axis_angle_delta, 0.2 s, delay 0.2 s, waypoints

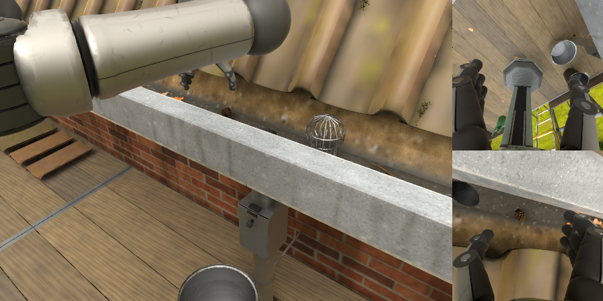R 605 -477 966, 35 -7 -94, 36 93 7, 107, tips 0 -64 146, 23 61 147, 0 61 147, -23 61 147. L 560 -27 1086, 0 0 -100, 0 -100 0, 126, tips 0 76 145, 23 -74 147, 0 -74 147, -23 -74 147. Camera -295 -461 1352, 82 -4 -57, -9 -99 -6

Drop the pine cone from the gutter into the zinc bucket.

right position: 2.0 0.4 -0.5; rotation: -0.67 0.63 -0.41 3.7; gripper: 9.2; thumb: 0.0 0.5 -0.1; index: 0.0 -1.1 -0.1; middle: 0.0 -1.1 -0.1; ring: 0.0 -1.1 -0.1
left position: -0.1 0.0 0.0; rotation: -0.85 -0.52 0.07 0.1
